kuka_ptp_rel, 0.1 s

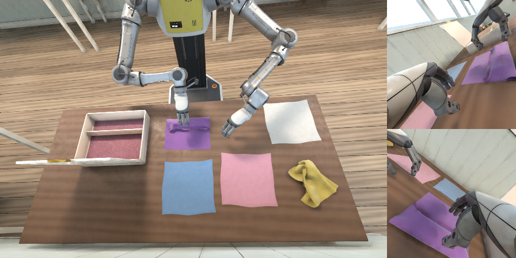R joints 52 29 -70 113 11 -92 85, 618 -8 82, 17 0 -98, 98 0 17, 64, tips 12 11 134, 25 91 135, 7 91 135, -11 92 131. L joints 41 58 -51 100 80 -23 -15, 705 212 67, 28 -32 -91, -58 70 -42, 42, tips 14 -22 134, 25 -80 135, 6 -80 135, -11 -81 131. Torso joints 710. Base. Camera 1143 103 999, -44 -7 -89, 1 100 -9

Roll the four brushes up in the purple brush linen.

R: GRIP(78.1)
R: SET_ring({ring_x 0.0, ring_y 0.9, ring_z 0.0})
L: GRIP(42.0)
